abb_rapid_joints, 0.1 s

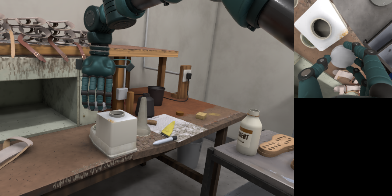R joints -46 50 61 -4 70 -137, 511 524 184, -3 0 -100, -99 -11 3, 54, tips 0 -38 144, 35 9 146, 12 35 147, -12 35 147, -35 16 146. Camera -178 375 383, 97 -1 -24, 1 -100 8
MoveAbsJ [-46.0,50.5,60.9,-3.7,69.8,-136.7], vmax, fine, tool0;
g_MoveTo 54.3;
Set_thumb [0.0,-37.5,144.0];
Set_index [34.5,8.9,146.3];
Set_middle [11.5,34.6,146.6];
Set_ring [-11.5,35.4,146.7];
Set_little [-34.5,15.6,146.4];

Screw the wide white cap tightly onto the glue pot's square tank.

MoveAbsJ [-42.6,50.7,57.4,-1.8,73.7,-153.8], vmax, fine, tool0;
g_MoveTo 39.4;
Set_thumb [0.0,-6.9,134.9];
Set_index [34.5,-2.2,141.1];
Set_middle [11.5,18.9,143.6];
Set_ring [-11.5,19.7,143.8];
Set_little [-34.5,3.7,142.3];
